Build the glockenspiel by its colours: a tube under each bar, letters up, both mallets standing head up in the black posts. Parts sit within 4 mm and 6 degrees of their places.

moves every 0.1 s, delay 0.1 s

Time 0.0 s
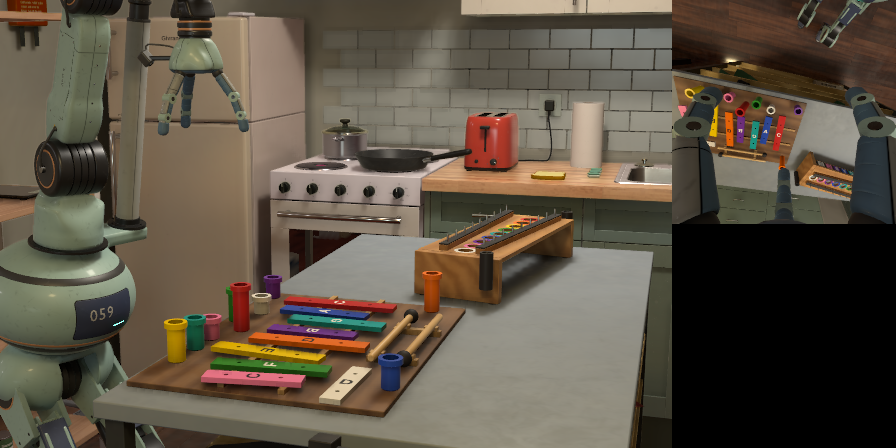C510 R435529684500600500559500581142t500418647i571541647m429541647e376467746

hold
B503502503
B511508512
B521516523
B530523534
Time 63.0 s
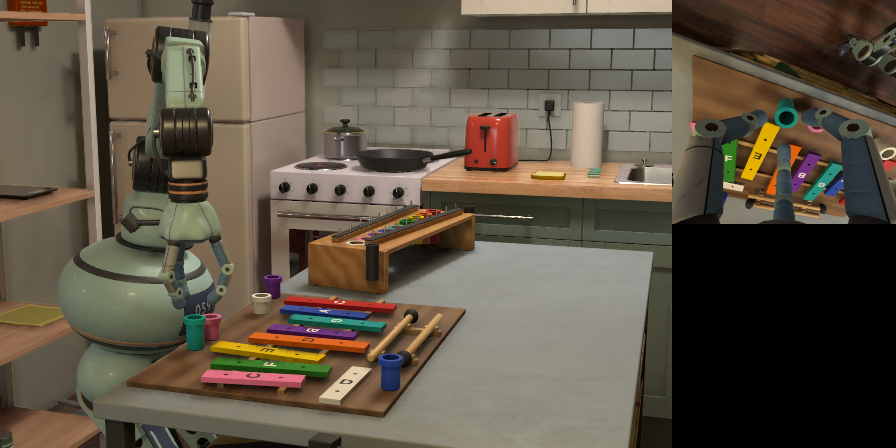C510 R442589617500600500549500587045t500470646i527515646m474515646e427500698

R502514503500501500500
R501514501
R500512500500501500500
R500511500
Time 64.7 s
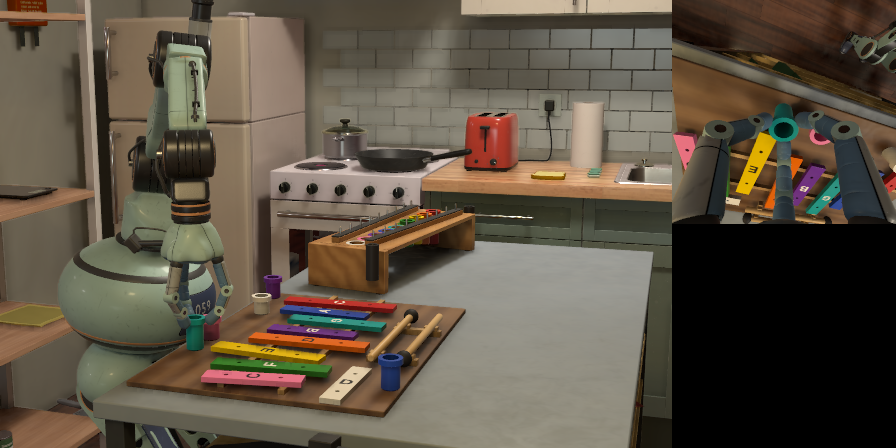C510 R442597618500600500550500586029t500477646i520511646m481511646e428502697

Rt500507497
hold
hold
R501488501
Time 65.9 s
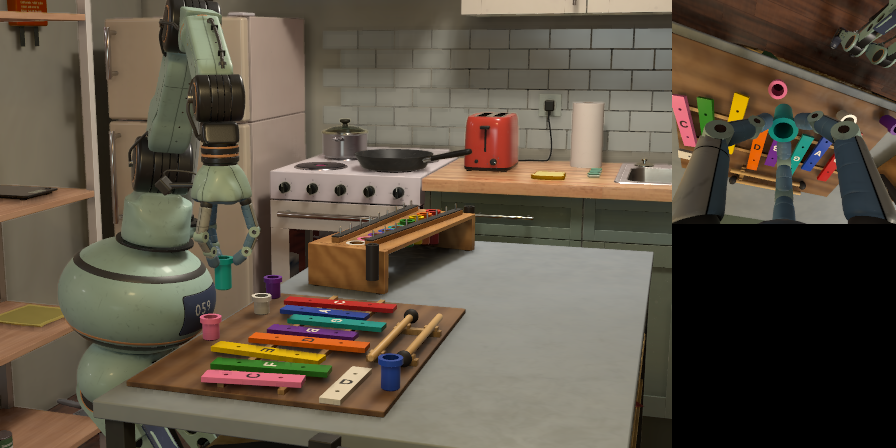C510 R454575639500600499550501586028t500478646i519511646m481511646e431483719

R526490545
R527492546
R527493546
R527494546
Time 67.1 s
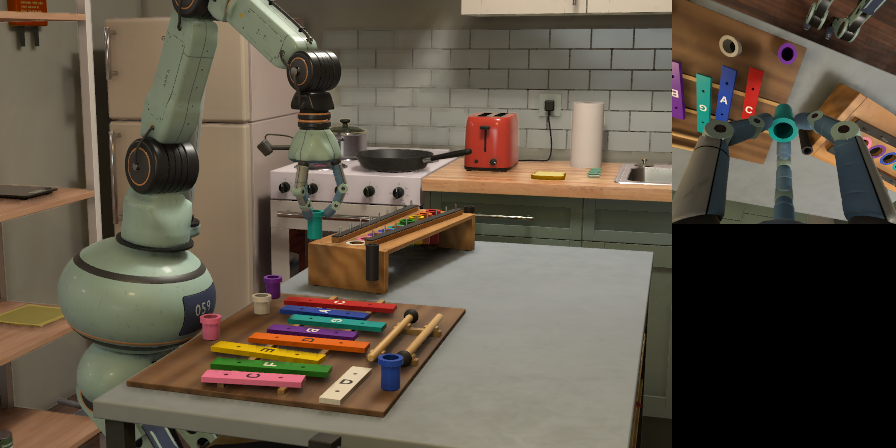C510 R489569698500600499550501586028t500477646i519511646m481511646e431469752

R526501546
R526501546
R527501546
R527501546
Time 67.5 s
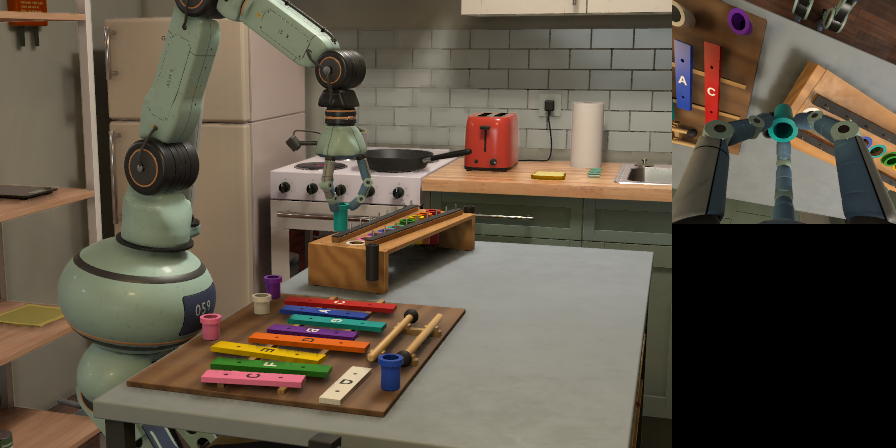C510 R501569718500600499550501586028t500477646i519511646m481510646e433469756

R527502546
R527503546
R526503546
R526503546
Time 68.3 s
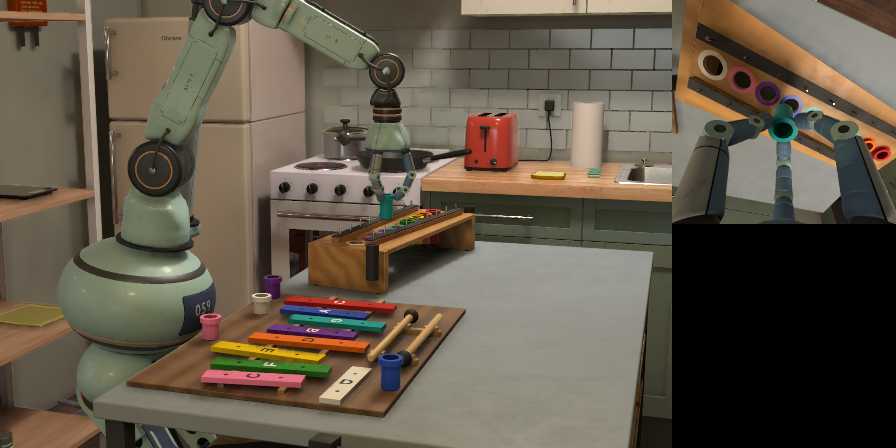C510 R524571758500600500550501586028t500477646i519510646m481510646e447474763

R514503525
R507501512
hold
R500500500
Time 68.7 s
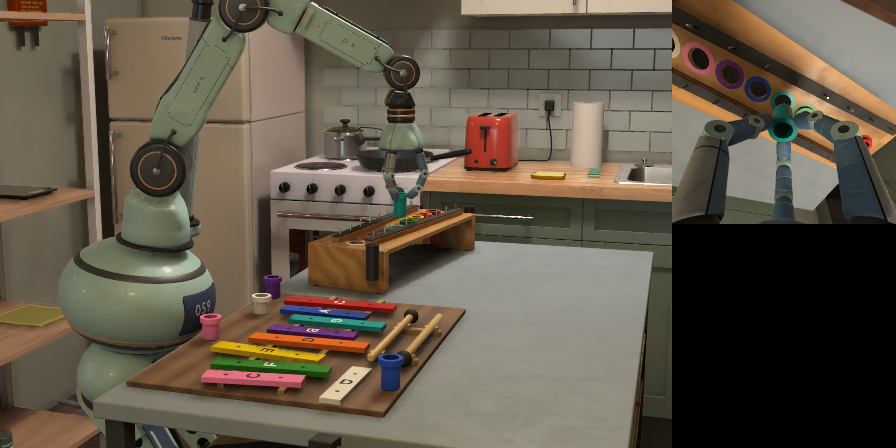C510 R529572767500600500550500586028t500477646i519510646m481510646e450476765

Rm507494496
hold
hold
R497504498
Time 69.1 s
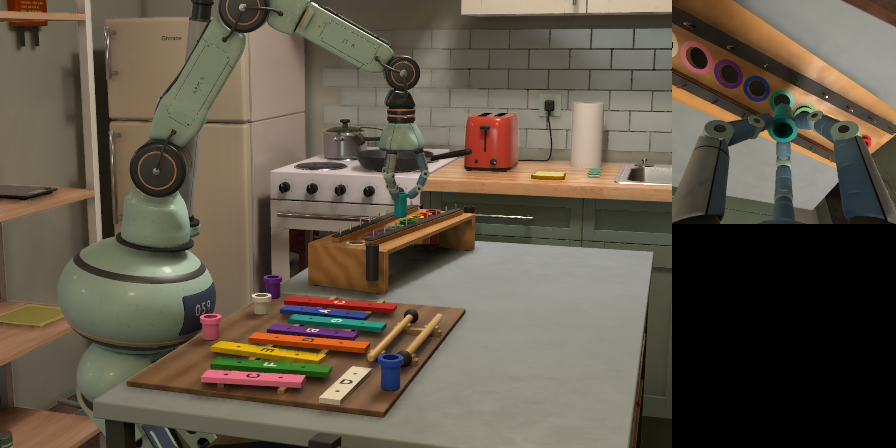C510 R529572767500600500550500586028t500477646i519510646m481510646e450476765

R495509497500499499500
R497511498
R499510499
R500511500
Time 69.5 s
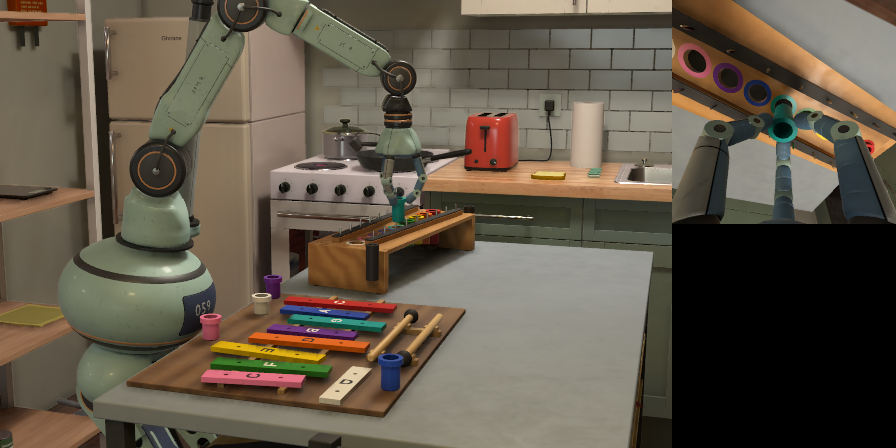C510 R528576766501600500550499587028t500477646i519510646m481510645e450476764

R500511500
R500514500
R500517500
R500518500
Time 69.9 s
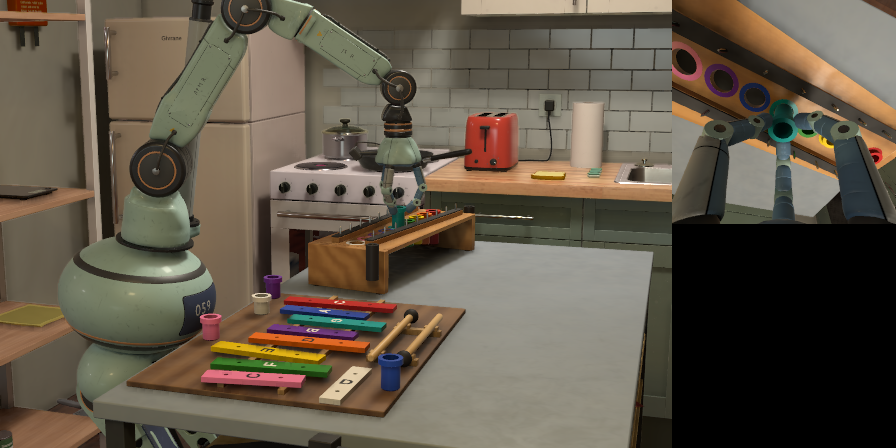C510 R528582766501600500549499587028t500477646i519510646m481510645e453477764

R500516500
R500510500t500508497i493494497
hold
hold
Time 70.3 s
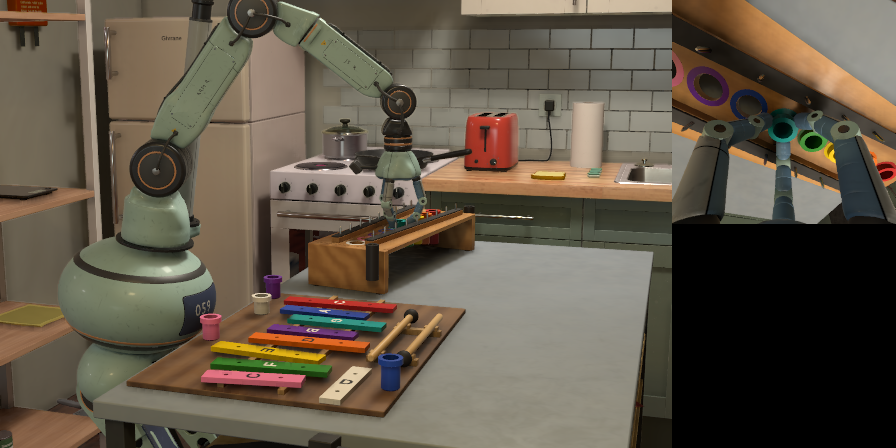C510 R528587766501600500549499587028t500477646i519510646m481510645e454479764

hold
Rt500504498i496497498m503497498
Rt500501500i499500500m500500501
Rt500498500i502501500m498501500
Rt500498500i502501500
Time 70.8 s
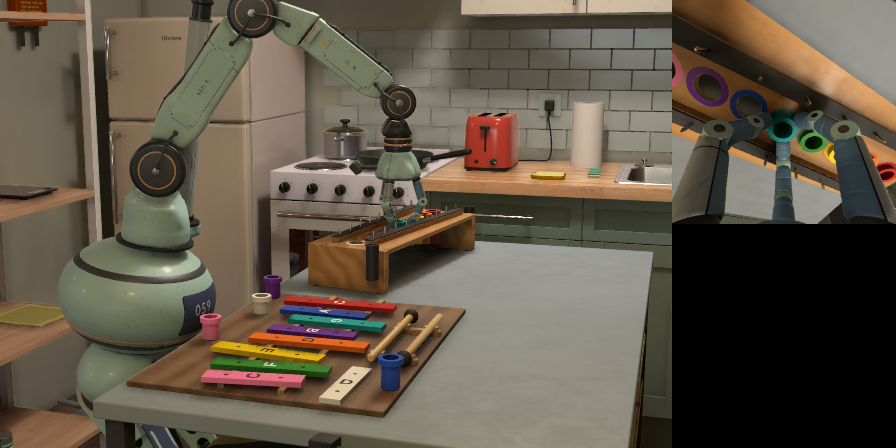C510 R528587766501600500549499587030t500476646i519511646m480511646e454479764

hold
hold
R500494500t500495500i505503500m495503500
R500484499m495504501
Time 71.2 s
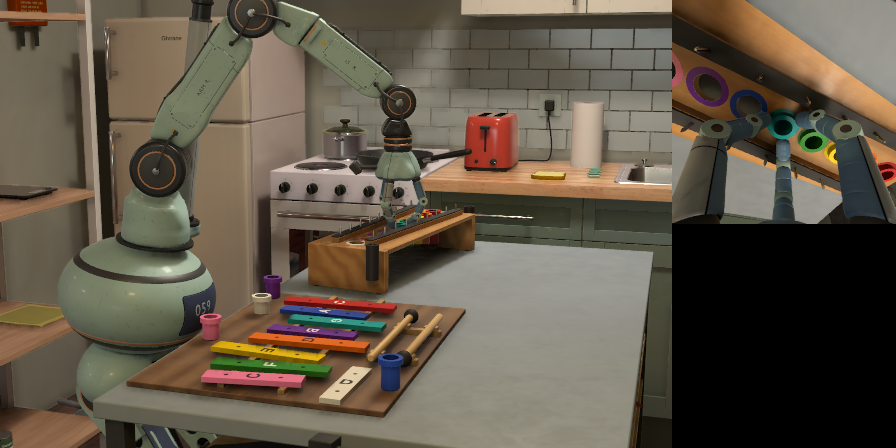C510 R528587766501600500549499587033t500474646i521512646m479511645e454478764

R493478491i505503501m495504501
R481476478500501500500
R471481466500502501500
R467489460500502501500t500499500i501501500
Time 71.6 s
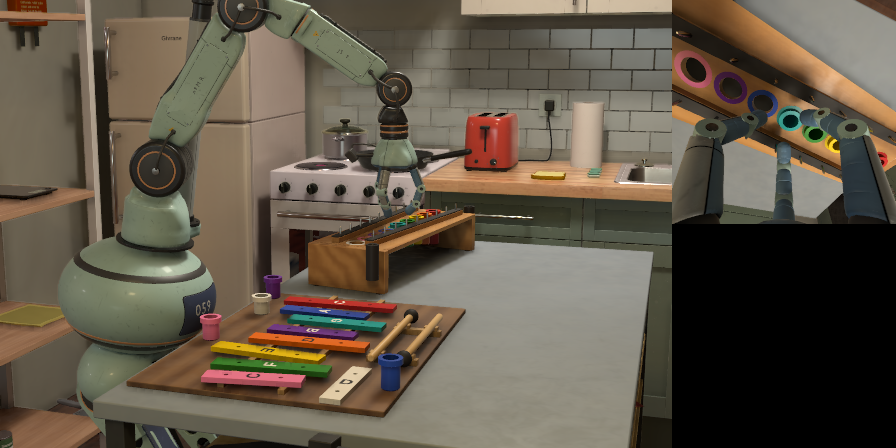C510 R523578760501600500550499586044t500470646i526514647m474515646e445473762

R466495458500502500500
R465498458500502500500
R464500458500502501500
R465502457499502501500
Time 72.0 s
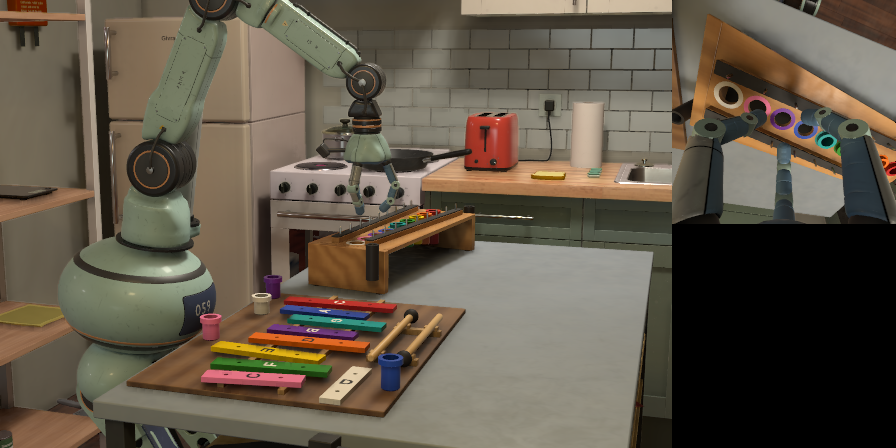C510 R507576742501600501553498585046t500469646i527515647m474515646e434469759

R466504457499502501500
R465505457499502501500
R465506458499502500500
R465508458499502500500
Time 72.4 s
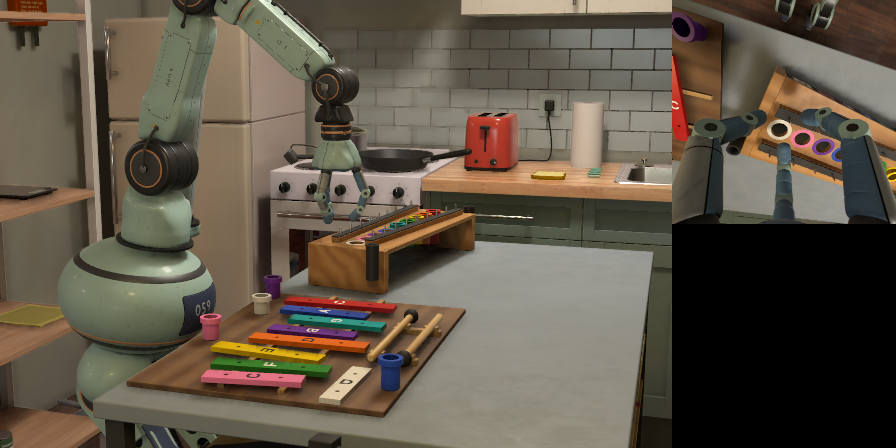C510 R492578724501600501555499583046t500469646i527515647m474515646e428467758

R465510458499502501500
R466511459499502501500
R466514459500502501500
R467517459500502501500
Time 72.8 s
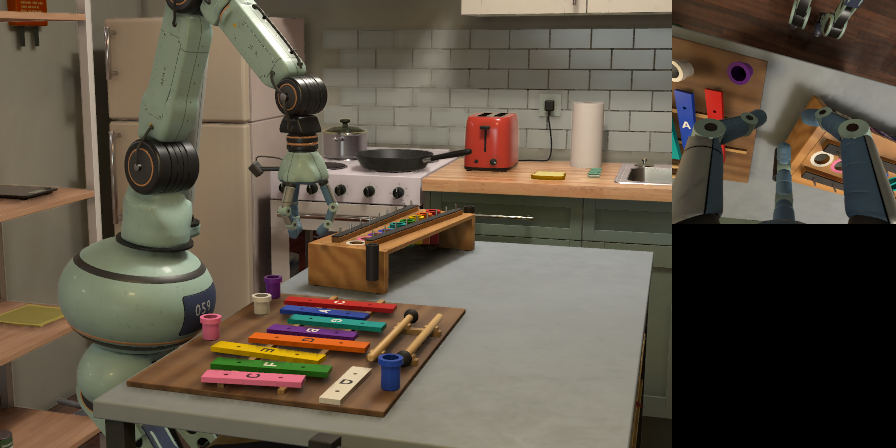C510 R477582707501600501558499582046t500469646i527515647m474515646e427468753

R472519466499502501500
R482520478
R490516488499501500500
hold
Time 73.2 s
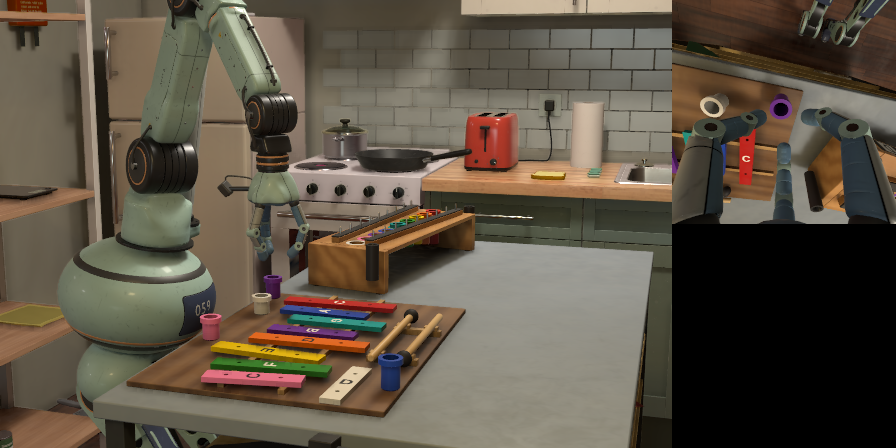C510 R466590694501600501560499580046t500469646i527515647m474515646e430470746

R499501499
R500500500
hold
hold
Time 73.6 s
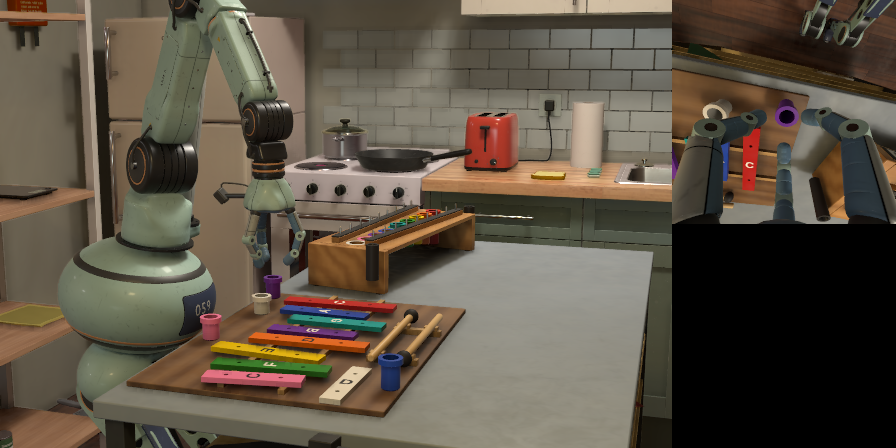C510 R466591694501600500560499580046t500469646i527515647m474515646e430470746

R502506502
R502513503499501501500
R502516503
R501514501
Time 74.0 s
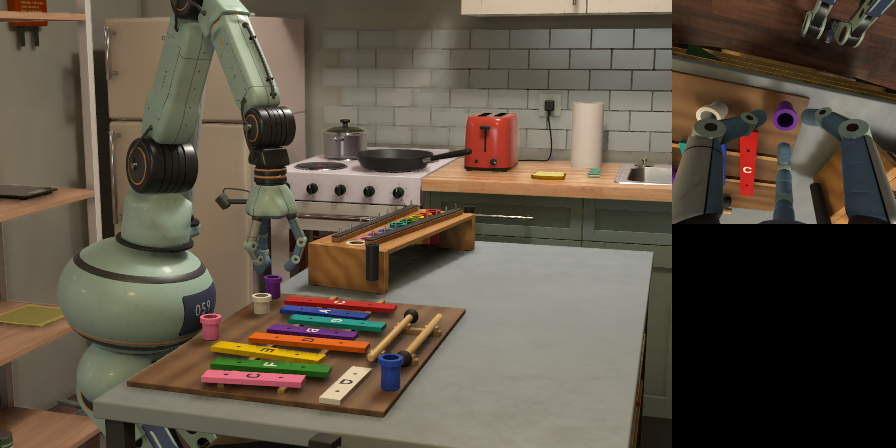C510 R466595695500600500561500579046t500469646i527515647m474515646e432471745

R500513501
R500511500
R500506500
R500502500
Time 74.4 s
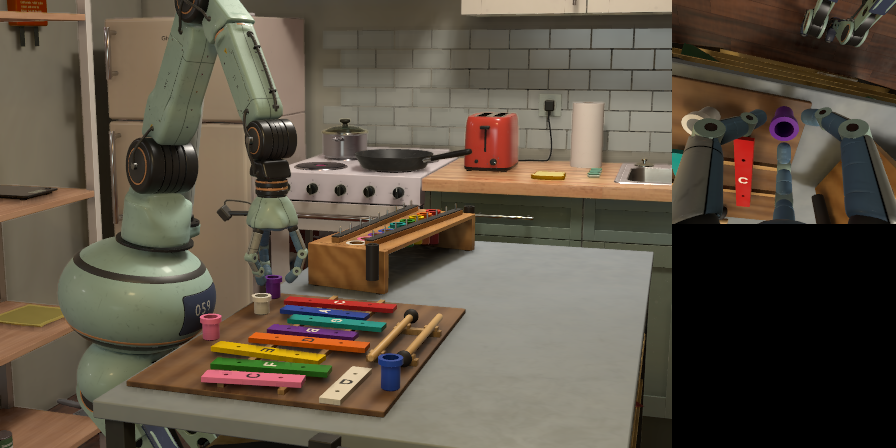C510 R466600695500600500561500579046t500469646i527515647m474515646e434473742

hold
Rt500505500i495498500m504498500
Rt500510500
Ri495498500m504498500
Rt500504500i495497500m504498500
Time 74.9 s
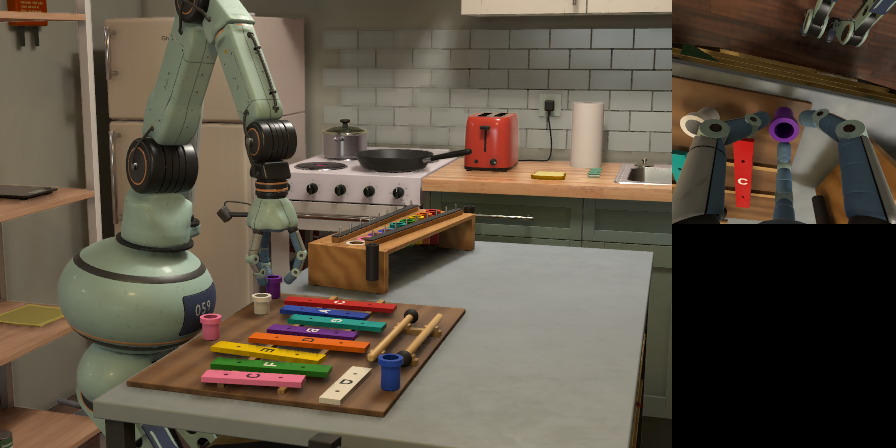C510 R466600695500600499561500579035t500477646i523514647m477513646e434473742

Rt500502500i496497500m504498500
Rm504498500
Rt500502500i497498499m502498499
Rt500505498i493496496m506496497
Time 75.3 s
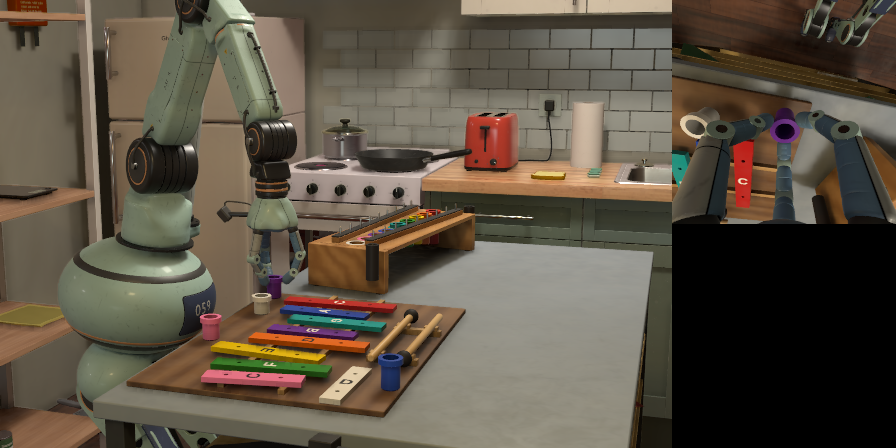C510 R466600695500600499561500579030t500478646i521512647m479512647e434473742

Rt500508497i489494495m510494495
hold
Ri491495496
Rt500507497
hold
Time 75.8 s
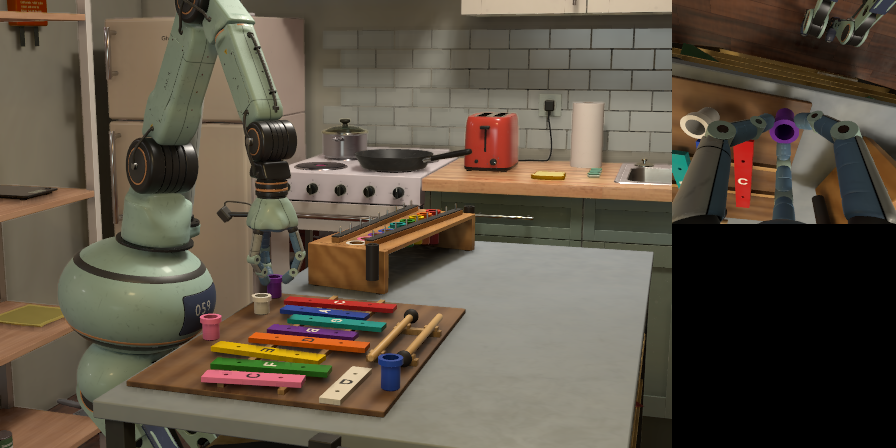C510 R466600695500600499561500579028t500479646i519511646m480511646e434473742

hold
R500490500
R503479502
R513471507500499500500
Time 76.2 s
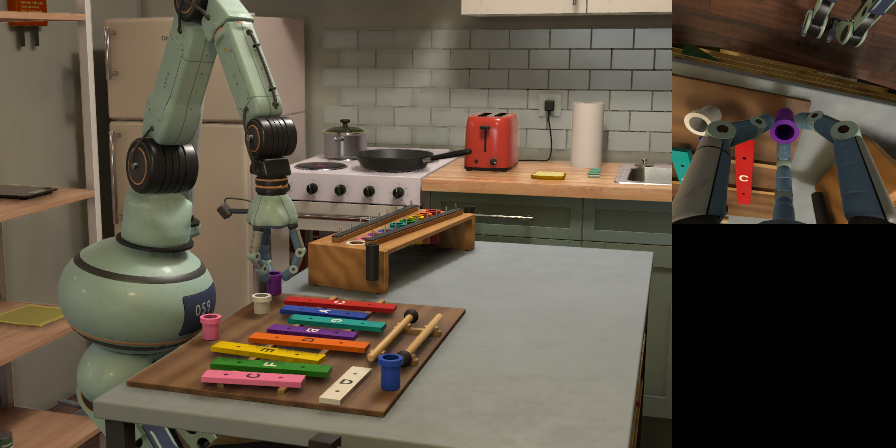C510 R467595695500600499561500579028t500479646i519511646m480511646e432471745

R525468514500498500500
R534471519500497500500
R538476523
R538482526501498500500
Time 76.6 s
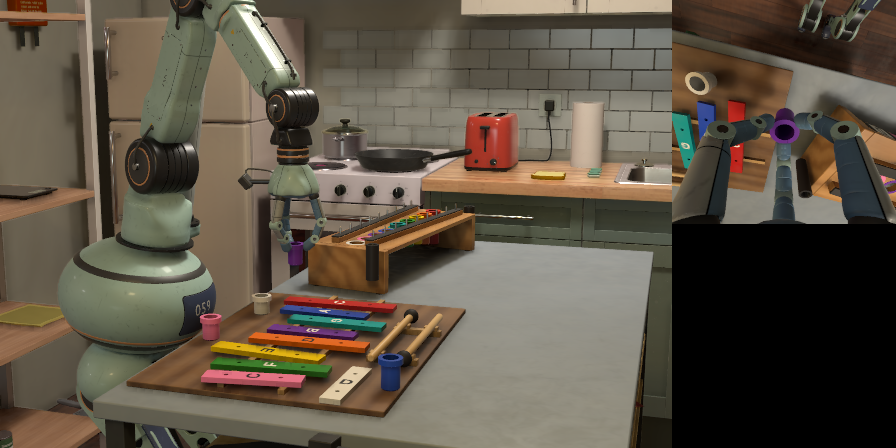C510 R480583702500600499558501581028t500479646i519511646m480511646e431469751

R538485529501497500500
R538487531500497500500
R536489532500498500500
R535490536501498499500
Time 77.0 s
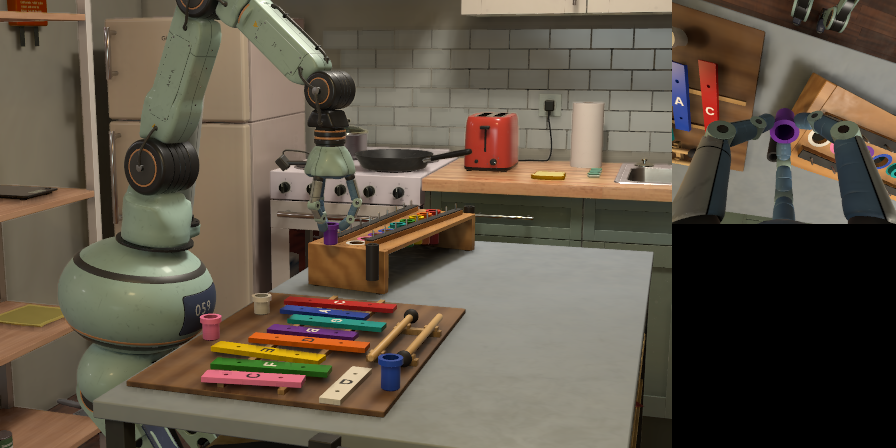C510 R496577715499600499555502583028t500479646i519511646m480511646e434470754

R533491537501498499500
R531493539501498499500
R529496541501497499500
R526498543i491496496m510496496
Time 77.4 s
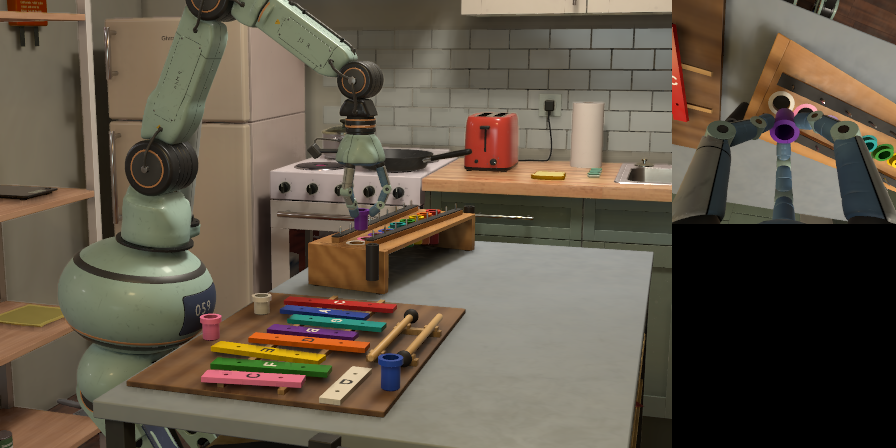C510 R510574732500600499552501585028t500479646i519511646m480511646e438471757

R522500542500498500500
R515504533500498500500
R509507522
R504505510
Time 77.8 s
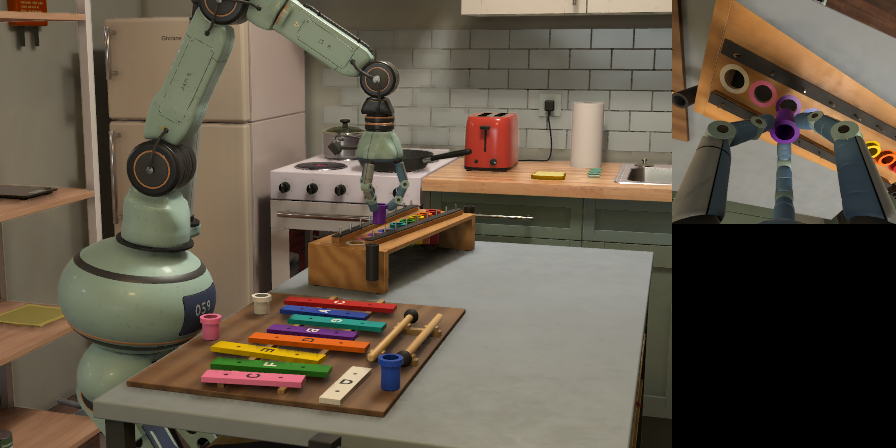C510 R518575746499600499550501586028t500480646i519511646m480512646e443473759

hold
hold
hold
hold
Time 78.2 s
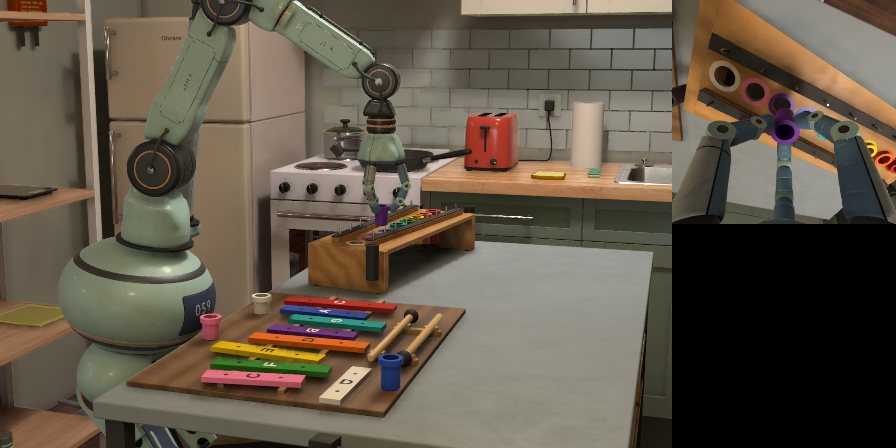C510 R518576747500600499550501586028t500480646i519511646m480512646e443473759

R498502498501499499500
R496504496
R496505496
R497505498
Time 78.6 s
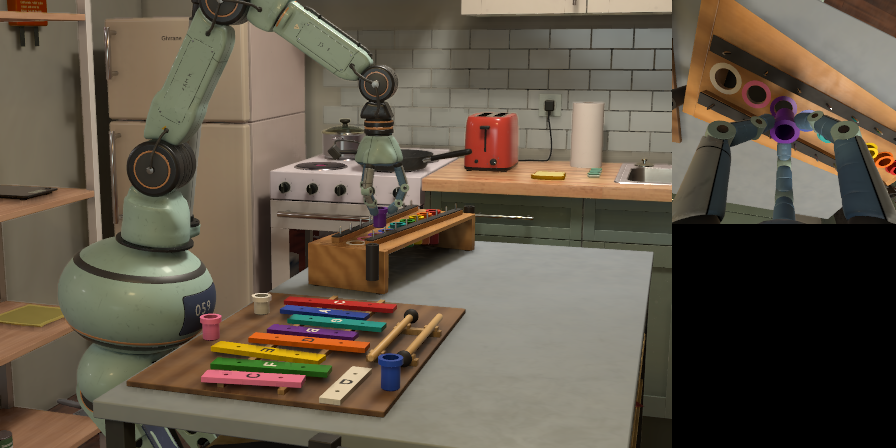C510 R517577746501600500549499587028t500480646i519511646m480512646e442472759

R499507499
R500509499
R500510500
R500511500
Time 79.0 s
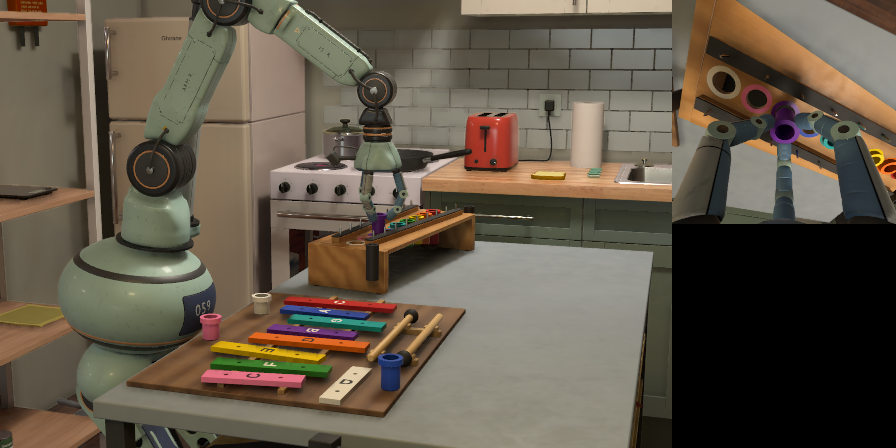C510 R516581746501600500549500587028t500480646i519511646m480512646e444473759

R500514500
R500517501
R500512501
hold
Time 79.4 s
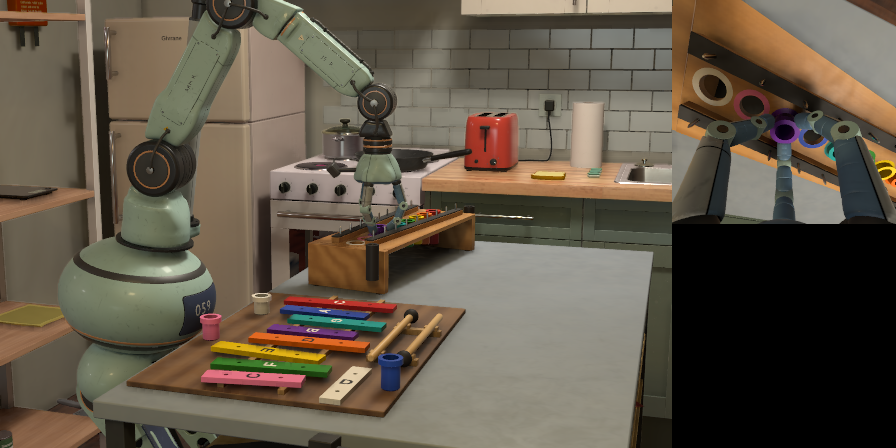C510 R516587746500600500549500587028t500480646i519511646m480512646e447475758

hold
Rt500505498i493498498m507496497
Rt500502499i498499499m503499499
Rt500499500i501500500m499501500
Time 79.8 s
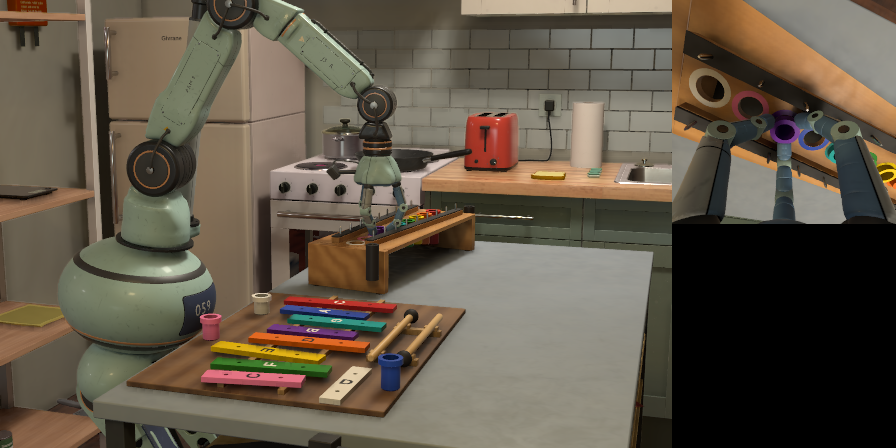C510 R516587746501600500549500587028t500480646i519511646m480512646e447475758

Rt500497500i503501500m497502500
Rt500497500i503501500
hold
hold
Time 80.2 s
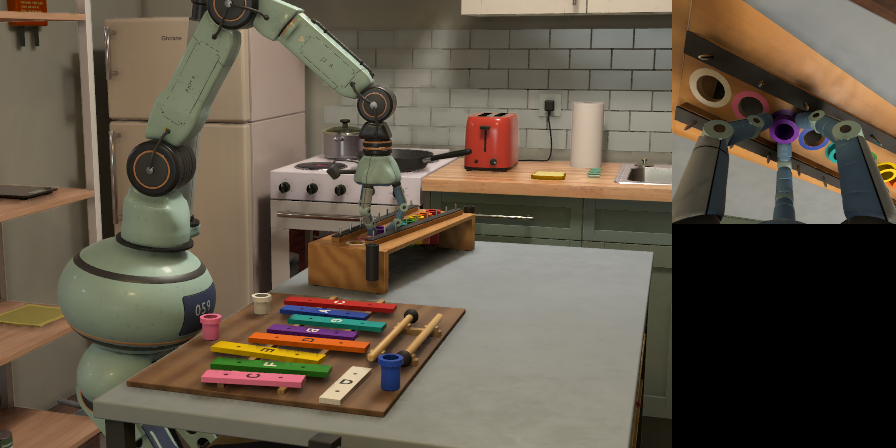C510 R516587746501600500549499587032t500476646i520512646m479513646e447475758

Ri503501501m497501501
R500499500t500495500i507504501m493503501
R500489500t500494500i509505501m491504501
R498479497i510505501m490504501
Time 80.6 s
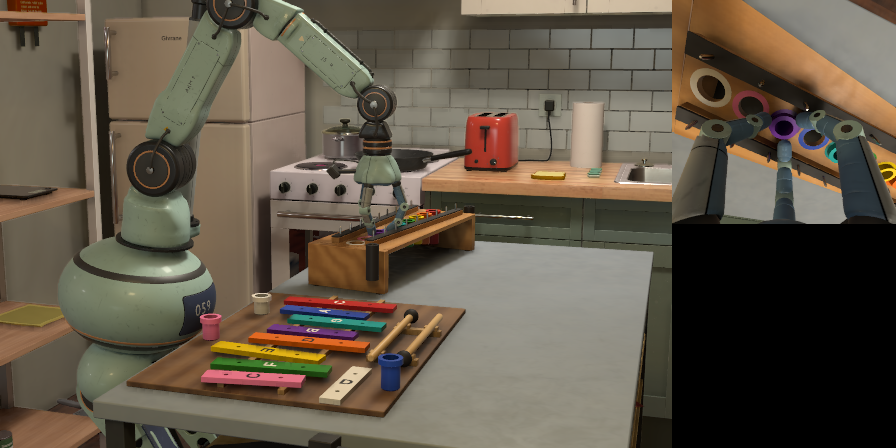C510 R516585746501600500549500587041t500472646i524514646m475515646e446474758

R490475483t500497501i504502501m497501501
R481477467500501500500i499500500m501500500
R475485457i498499500m503499500
R472494453500502501500
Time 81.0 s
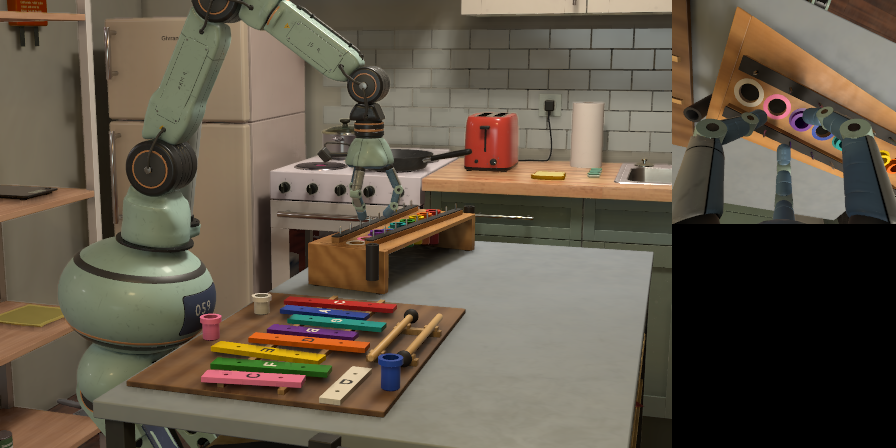C510 R509576734501600500550499586047t500469647i528516647m472516647e437471757

R472499453
R472501452500501500500
R471503451500501500500
R471505451499502501500
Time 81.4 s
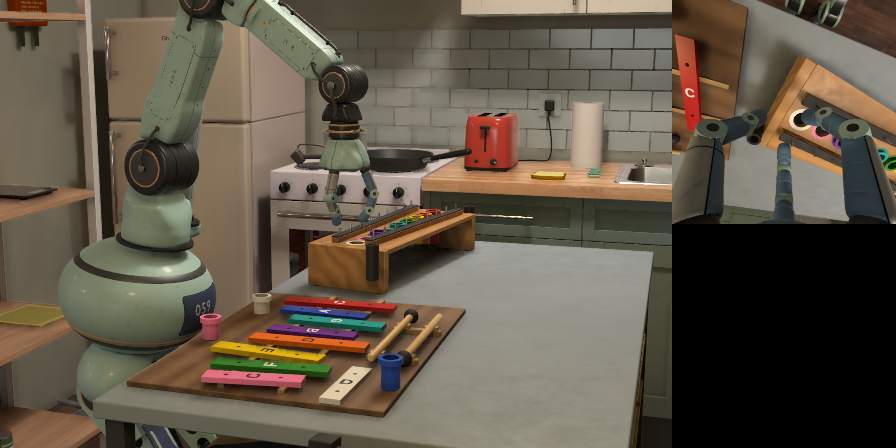C510 R496576713501600501552498585046t500469647i527516647m473516647e434470753

R472506453
R473506453499502500500
R472507452
R472508452499501500500
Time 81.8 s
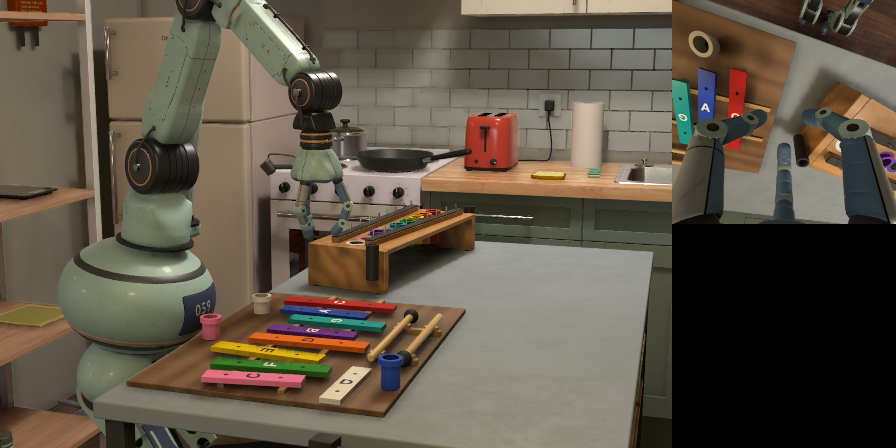C510 R484579693501600501554498584046t500469647i527516647m473516647e434471746

R472509452499501501500
R472509452499502501500
R472510452
R472510453499502500500
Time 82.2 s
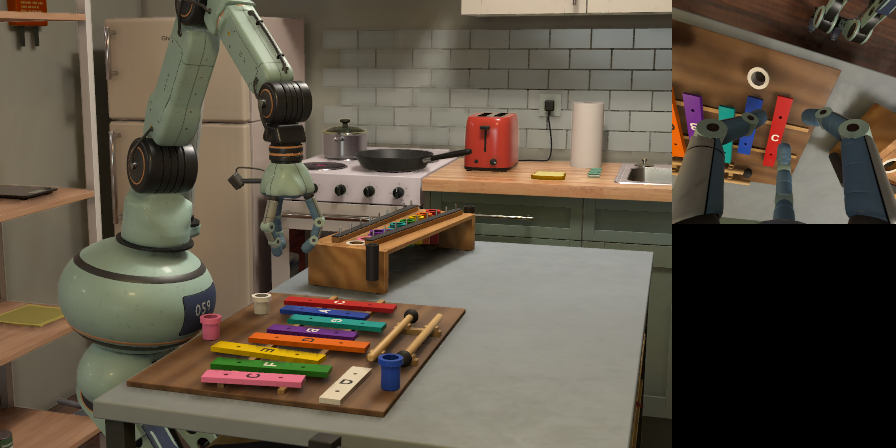C510 R472583672501600501556499583046t500469647i527516647m473516647e434475735

R472510453
R472510453499501501500
R472510453499502501500
R472511453
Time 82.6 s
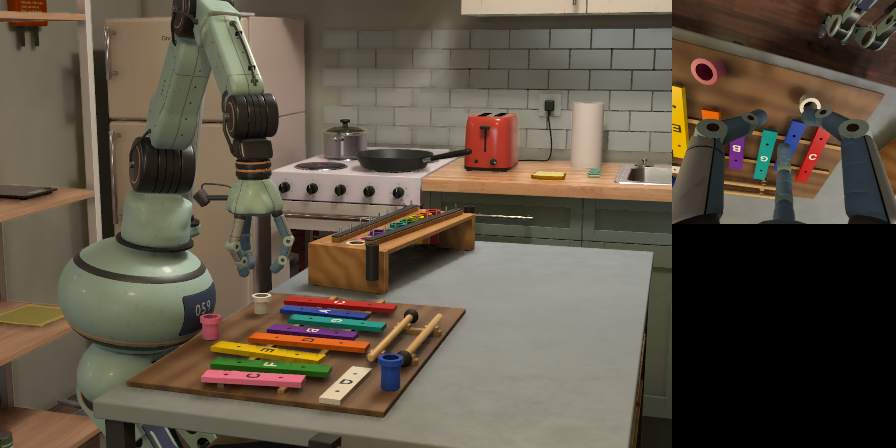C510 R458587649501600501558499581046t500469647i527516647m473516647e433482722

R473511453499501500500
R474511456499501500500
R478509464499502500500
R484506474
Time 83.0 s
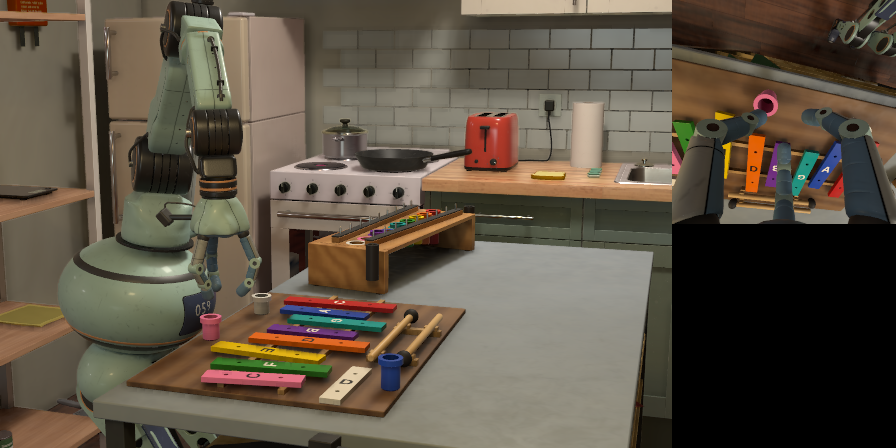C510 R448591633501600501560499580046t500469647i527516647m473516647e430490708

R493503487
R498501496
hold
hold
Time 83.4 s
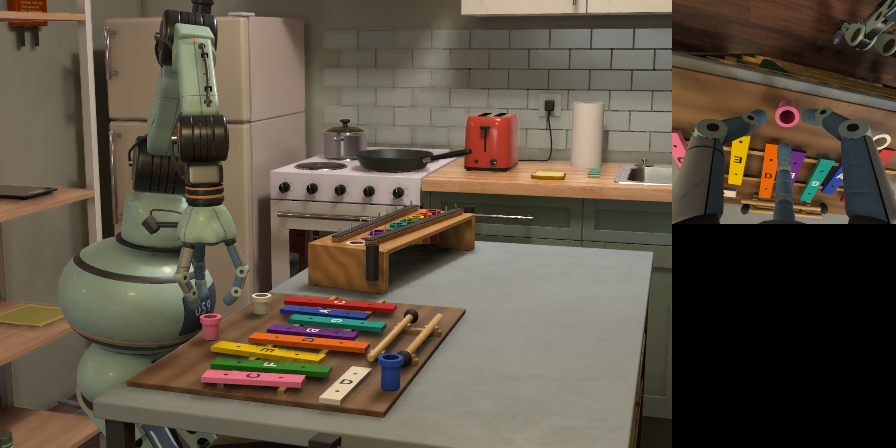C510 R446592630501600500560499580046t500469647i527516647m473516647e429492706

hold
R501506502
R502512504
R502514503
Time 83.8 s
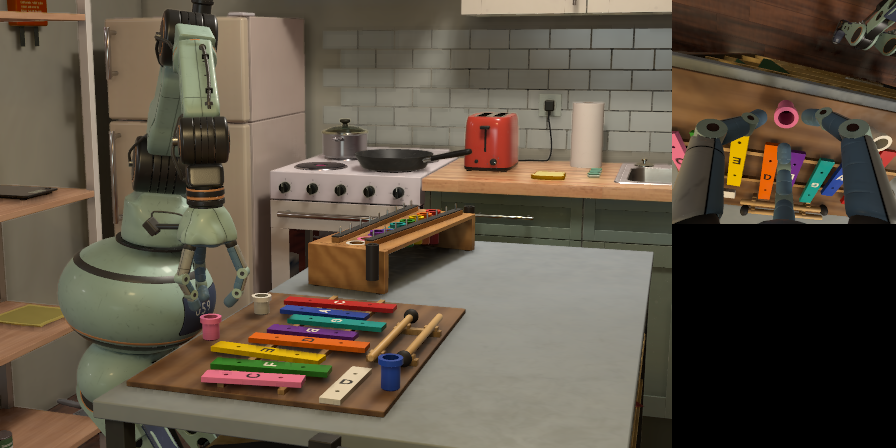C510 R447594631501600500560500580046t500469647i527516647m473516647e430493706

R500513502500501501500
R500512500
R500510500500500500500
R500506500
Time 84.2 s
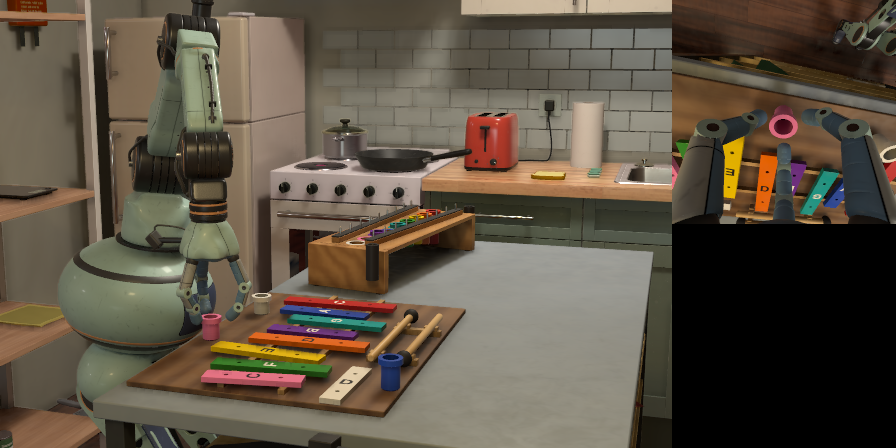C510 R447600631500600500561500579046t500469647i527516647m473516647e430494704

hold
hold
Rt500506500i495497500m505497500
Rm509495500
Rt500506500i495497500m504497500
